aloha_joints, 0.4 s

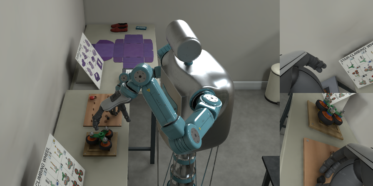R joints -26 37 23 96 75 -59 -62, 277 -444 16, -1 0 -100, 81 58 0, 22, tips 15 28 124, 23 65 126, 6 66 126. L joints 105 50 -47 91 74 -113 32, 464 328 592, 0 0 -100, -100 0 0, 96, tips 15 12 123, 21 -106 124, 4 -106 125. Torso joints 456. Base. Camera 668 1327 1437, -24 -78 -58, -96 29 0
[1.832, 0.869, -0.822, 1.592, 1.288, -1.979, 0.562, 1.00, 0.015, 0.012, 0.123, 0.021, -0.106, 0.124, 0.004, -0.106, 0.125, -0.461, 0.641, 0.395, 1.668, 1.313, -1.033, -1.077, 0.23, 0.015, 0.028, 0.124, 0.023, 0.065, 0.126, 0.006, 0.066, 0.126, 0.456, 0.000, 0.000, 0.000]

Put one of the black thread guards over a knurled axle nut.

[1.832, 0.868, -0.823, 1.591, 1.287, -1.979, 0.562, 1.00, 0.015, 0.012, 0.123, 0.021, -0.106, 0.124, 0.004, -0.106, 0.125, -0.456, 0.640, 0.390, 1.658, 1.313, -1.030, -1.084, 0.14, 0.015, 0.033, 0.124, 0.023, 0.060, 0.126, 0.006, 0.061, 0.125, 0.456, 0.000, 0.000, 0.000]
